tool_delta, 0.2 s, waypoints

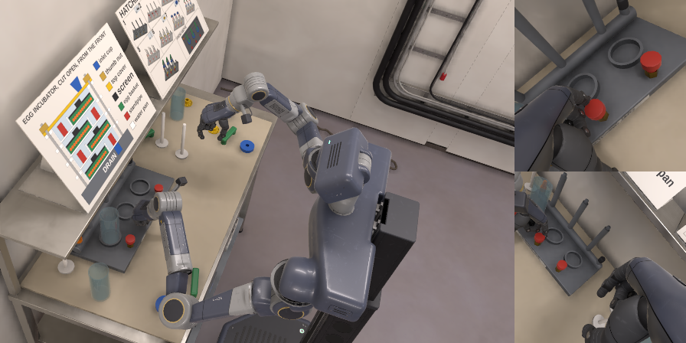R 62 1226 1199, 1 100 -1, -100 1 -6, 25, tips 15 19 124, 15 74 125, 7 44 74, -10 40 66, -22 39 59. L -90 1435 995, 22 97 8, 86 -16 -49, 66, tips 15 6 125, 14 -106 123, 6 -43 74, -10 -40 66, -21 -39 59. Base. Camera 2344, 13 75 65, 99 -17 0

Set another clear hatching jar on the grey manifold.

R500499499500500500499t500500500i500500500m500500500r500500500l500500500 L507527510498499502482t499501500i503533506m500500500l500500500 B500500500
